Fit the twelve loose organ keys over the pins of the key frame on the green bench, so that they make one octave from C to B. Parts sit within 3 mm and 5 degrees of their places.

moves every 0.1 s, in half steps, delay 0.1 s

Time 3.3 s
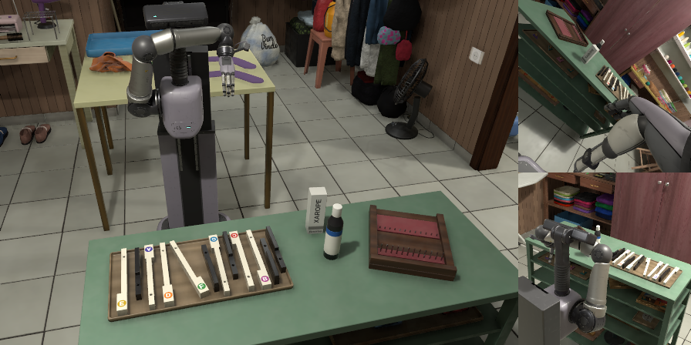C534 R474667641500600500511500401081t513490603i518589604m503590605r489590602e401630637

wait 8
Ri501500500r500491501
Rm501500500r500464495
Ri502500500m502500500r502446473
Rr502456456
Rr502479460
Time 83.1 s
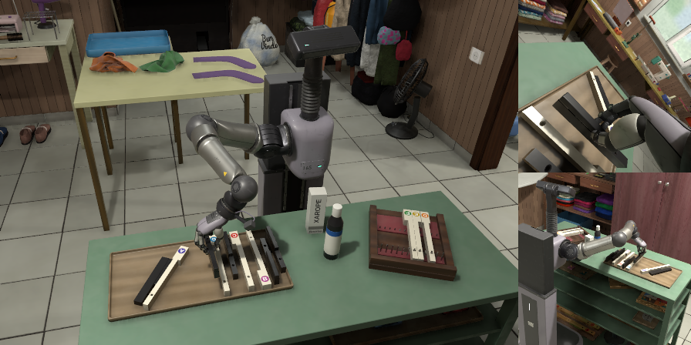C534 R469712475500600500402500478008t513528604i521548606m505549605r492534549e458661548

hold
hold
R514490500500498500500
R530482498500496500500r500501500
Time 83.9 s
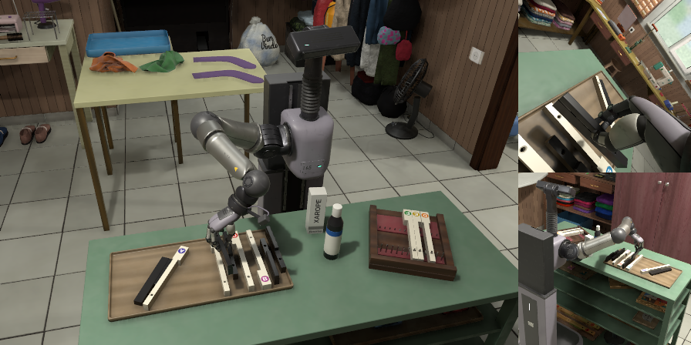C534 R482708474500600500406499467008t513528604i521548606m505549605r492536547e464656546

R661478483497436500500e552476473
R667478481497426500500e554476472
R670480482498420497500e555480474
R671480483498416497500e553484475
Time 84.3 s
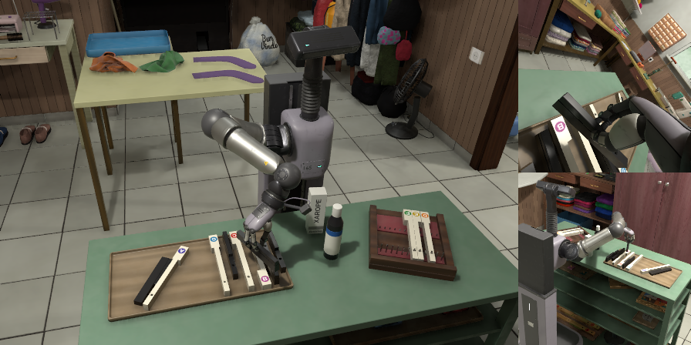C534 R508705470500600498425499434008t513528604i521548606m505549605r492536547e473652541

R672480488498412497500e552490473
R672480492498410497500e551494475
R671482498498406497500e549500473
R672484505497404495500e547506472
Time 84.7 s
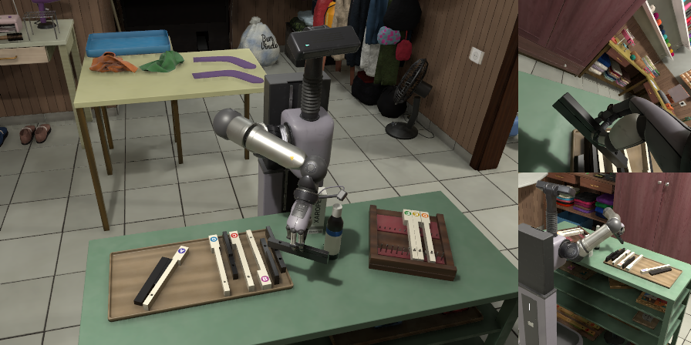C534 R536702469503600499465500406008t513528604i521548606m505549605r492536547e482651537

R671486515497400495500e545510471
R669488526497400495500e546516468
R667492537499398496500e549522466
R665498548499400496500e554528465
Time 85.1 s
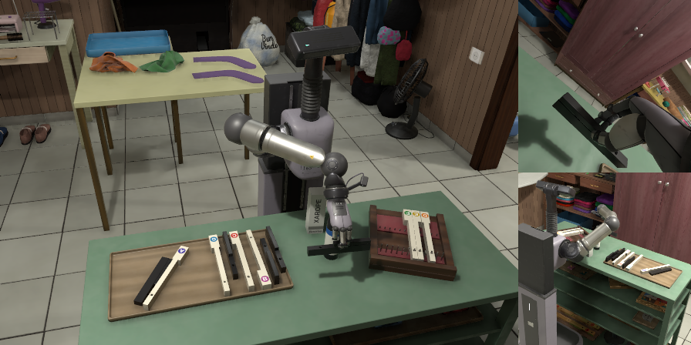C534 R563701472505600500520499402008t513528604i521548606m505549605r492536547e490653532

R662502558498402494500e560532463
R659508564498406494500e569538462
R656512569501408494500e579544462
R654516573501412494500i497490496e590552464
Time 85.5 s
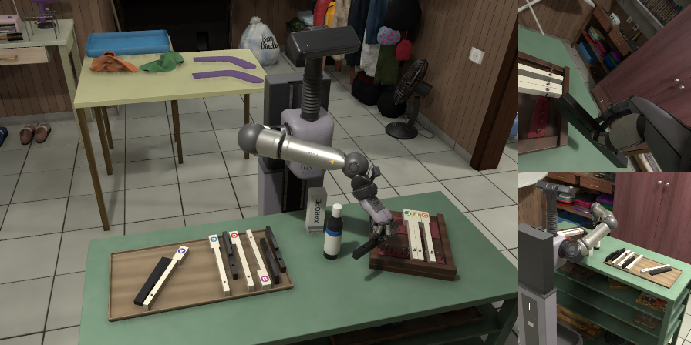C534 R589702482506600504567499426008t513528604i521548606m505549605r492536547e501658526

R650520576502418496500e600554472
R647526578502426496500e608556481
R634528573500438497500e608552491
R617530567500450497500
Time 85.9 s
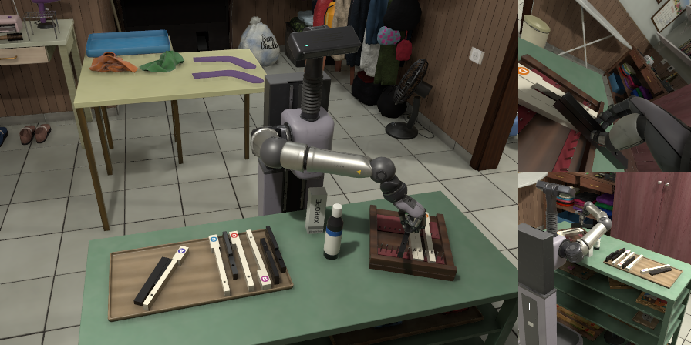C534 R612706494505600507592498460008t513528604i520548606m505549605r492536547e518667522

R587526551500468497500
R558522535500482497500
R531514520
hold
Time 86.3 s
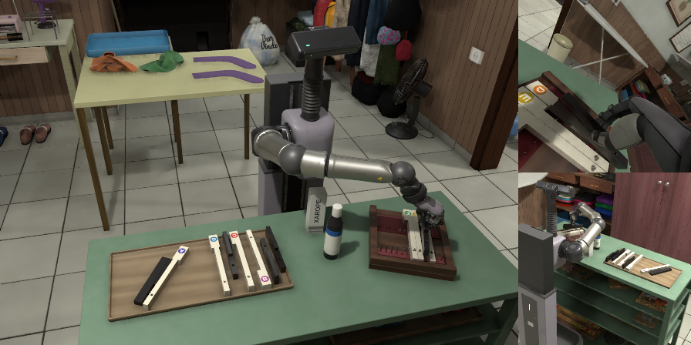C534 R624710500505599509597497474008t513528604i520548606m505549605r492536547e528671523

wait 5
R500498503
hold
hold
R500502503500498500500
R500506503
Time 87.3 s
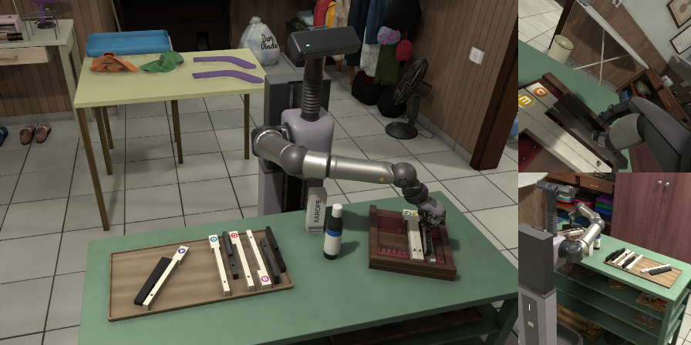C534 R625710501505599509597497474008t513528604i520548606m505549605r492536547e528671523

R501510502501496502500
R500512500
R501514502
R500514500500498500500
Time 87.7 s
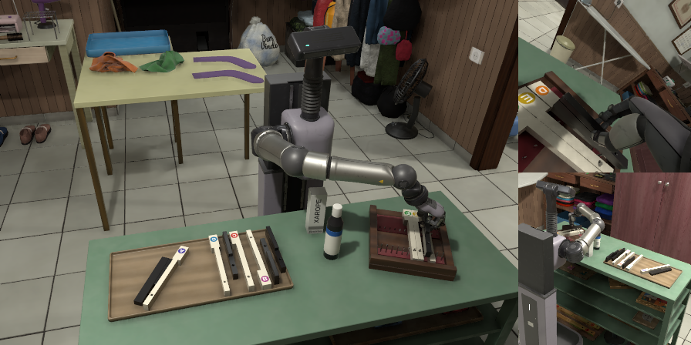C534 R625712501505599509597498476008t513528604i520548606m505549605r492536547e529672523

R501514502
R500514503
R500512503
R498512501
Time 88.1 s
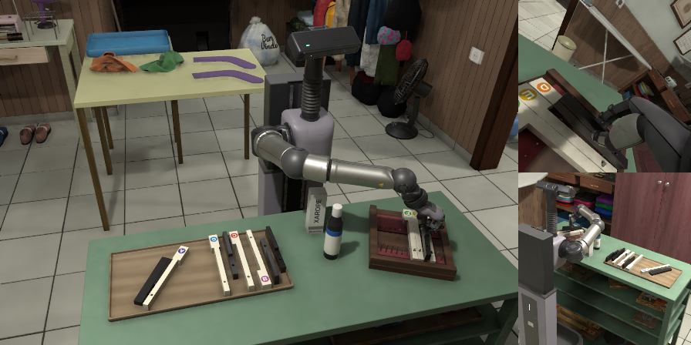C534 R625715501505599509597498477008t513528604i520548606m505549605r492536547e529673523

R498514501
R500514503
R501514504496500501500
R501514504
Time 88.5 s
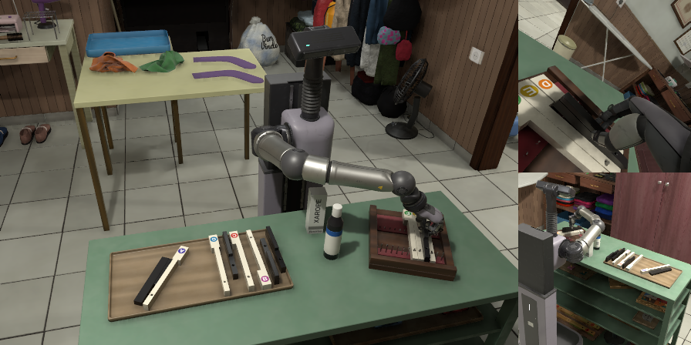C534 R624717501505599509597497477008t513528604i520548606m505549605r492536547e528674522

R501512504494500502500
R501512504491500501500
R500512507490500502500
R500514507490500502500
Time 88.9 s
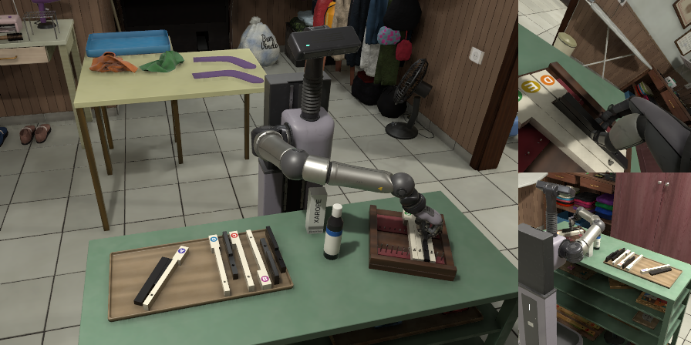C534 R625720501504600505597497477008t513528604i520548606m505549605r492536547e528673522

R500510507491500501500
hold
hold
hold
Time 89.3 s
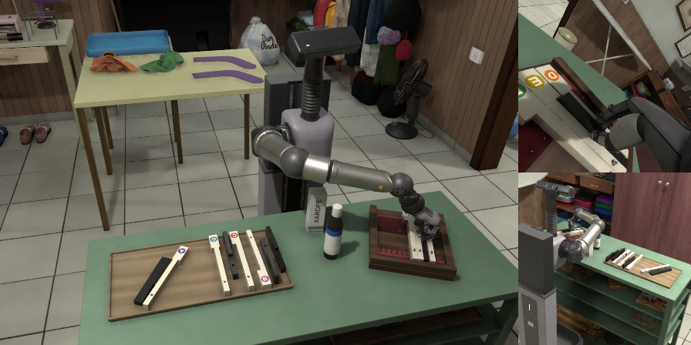C534 R625722502503600501597497477008t513528604i520548606m505549605r492536547e528672523

Ri499491497
R501500502t501507498i499496499m500497499
R501498502t500499500i499500500m500501500
R501484502t500498500i499501500m500502500e500500500
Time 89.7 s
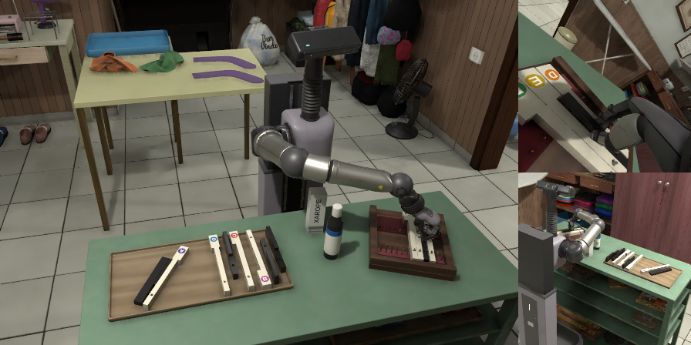C534 R625722502503600501597497477009t513528604i520549606m506549605r492536547e528673523

R497464500t500497500i500503500m500503500e496492501
R482438491t500497500i500504500m500504500e483484500
R461422479t500496500i500506499m500504500r500499502
R426422457500496500500t500498500r500499504
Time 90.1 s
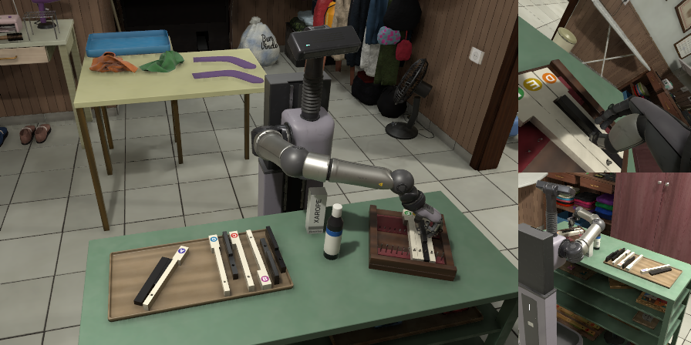C534 R623716501503600501597497477016t513524604i520552606m506553605r492536547e526670523

R393430438498492501500m500502500r500499504
R370444422498488501500r500499505e406504485
R357454417498484501500r500499504e405514486
R351464416501484502500r500499504e410520490
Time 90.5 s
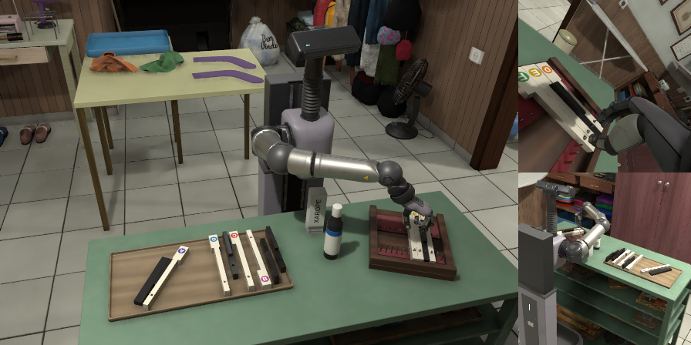C534 R607705490503600500598497481020t513523604i520556605m506555605r492534553e512670521

R348472418501482502500e416520495
R344480423500482503500e420522500
R340490431500480503500e423526502
R333502443500480503500
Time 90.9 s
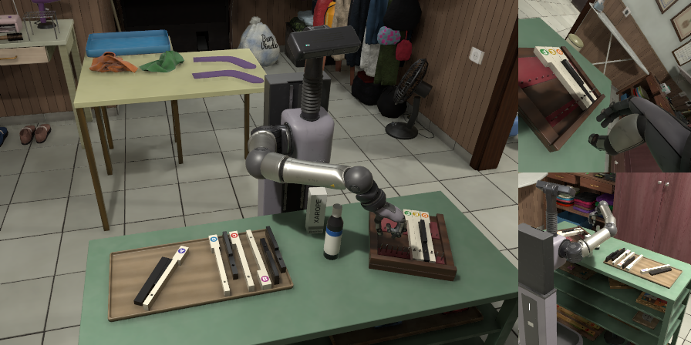C534 R582701477502600501600498491021t513523604i520556605m506556605r492533556e499673520

R331512457500478503500
R329522478500478503500
R328528495498480501500
R331532513498480501500e396530536
